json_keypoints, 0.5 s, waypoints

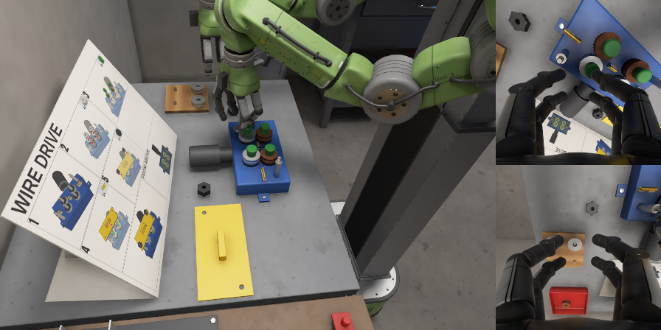R 453 -144 140, 0 0 -100, -6 100 0, 38, tips 18 -27 147, 18 27 147, -18 27 146, -18 -27 147. L 413 24 102, 0 0 -100, -56 83 0, 34, tips 19 25 147, 18 -25 147, -18 -24 147, -18 24 147. Base. Camera 498 650 635, -13 -66 -74, -99 13 6
{"right": {"points": [453.6, -144.1, 260.3, 455.0, -172.8, 140.3, 451.6, -115.2, 140.4], "thumb": [18.2, -26.8, 146.8], "index": [18.4, 26.9, 146.5], "middle": [-18.4, 26.9, 146.3], "ring": [-18.4, -27.3, 146.9]}, "left": {"points": [412.9, 24.4, 222.4, 397.4, 46.6, 102.5, 427.6, 2.3, 102.4], "thumb": [18.7, 24.6, 146.9], "index": [18.4, -25.1, 146.6], "middle": [-18.4, -24.2, 146.5], "ring": [-18.4, 24.0, 146.6]}, "base": [0.0, 0.0, 0.000]}

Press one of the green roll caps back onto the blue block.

{"right": {"points": [454.1, -143.9, 259.7, 455.1, -173.6, 139.7, 451.6, -114.9, 139.6], "index": [18.4, 27.7, 145.8], "middle": [-18.4, 27.0, 146.4], "ring": [-18.4, -26.7, 146.4]}, "left": {"points": [414.3, 21.5, 207.2, 399.1, 43.8, 87.3, 429.4, -0.6, 87.2], "thumb": [18.7, 25.3, 146.7], "index": [18.4, -24.8, 146.6], "middle": [-18.4, -24.1, 146.5], "ring": [-18.4, 23.9, 146.5]}, "base": [0.4, 0.3, 0.000]}
